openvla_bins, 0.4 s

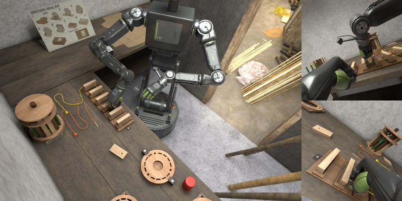R -211 46 1175, -5 67 74, -73 48 -48, 1, tips 15 31 125, 17 50 125, 6 44 73, -10 40 65, -21 39 58. L -53 -15 1198, -63 68 37, 38 -14 92, 0, tips 16 -41 124, 24 -50 125, 6 -50 125, -10 -41 60, -22 -40 55. Base. Camera 1001, 9 -63 -77

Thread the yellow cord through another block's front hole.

121 120 138 138 123 133 20 128 129 128 127 133 127 128 128 128 128 128 129 128 128 129 128 128 128 128 128 128 0 128 128 128 128 128 128 128 128 128 128 128 128 128 128 128 128 128 128
